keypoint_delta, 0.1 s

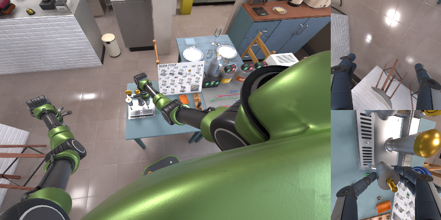R -153 854 531, -7 96 27, -27 -28 92, 38, tips 0 -27 144, 12 25 146, -12 30 147. L -686 773 323, -35 88 33, 37 45 -82, 126, tips 0 75 145, 12 -74 147, -12 -74 147. Base. Head -27 63. Camera 1816, 0 89 45, 100 0 0

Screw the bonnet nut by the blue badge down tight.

R483500503509496513569505484t500518494i500486496m500480494 L501500500499500501499499501 B500500500 E499500
